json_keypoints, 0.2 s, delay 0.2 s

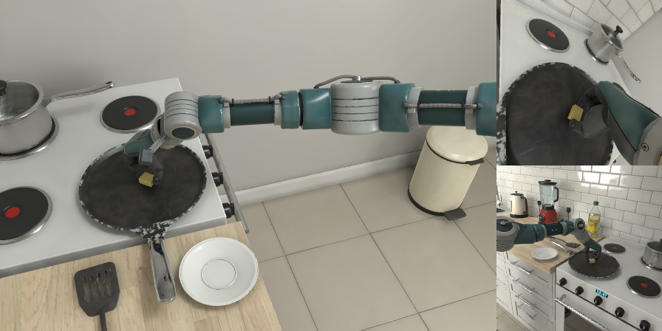R 773 4 950, 0 0 -100, 100 4 0, 16, tips 15 25 125, 15 68 126, 6 43 72, -10 40 65, -21 39 59. Camera 238 534 1688, 34 -63 -70, -88 -47 0
{"arm": {"points": [772.1, 4.4, 1069.6, 754.8, 3.1, 949.5, 790.5, 4.6, 949.7], "thumb": [15.2, 24.9, 124.6], "index": [15.2, 67.9, 125.6], "middle": [6.2, 43.4, 72.4], "ring": [-9.7, 40.1, 64.9], "little": [-21.0, 38.9, 58.6]}}

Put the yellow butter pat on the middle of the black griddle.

{"arm": {"points": [772.2, 3.5, 1065.8, 756.4, 2.3, 945.8, 789.0, 3.7, 945.9], "thumb": [15.2, 26.5, 124.1], "index": [15.3, 66.2, 125.0], "middle": [6.1, 43.5, 73.1], "ring": [-9.8, 40.2, 64.6], "little": [-21.0, 39.6, 59.3]}}
